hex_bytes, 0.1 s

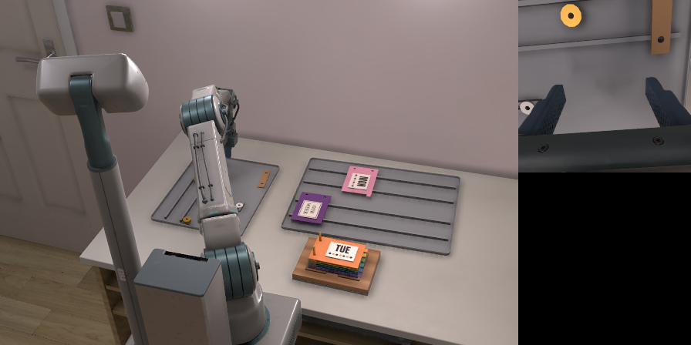R -193 1212 1707, -10 99 3, 35 1 94, 83. Base. Camera 1285, -4 59 80, 100 6 0

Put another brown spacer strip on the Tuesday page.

8B386C85A7F482A7FE3FC800800800
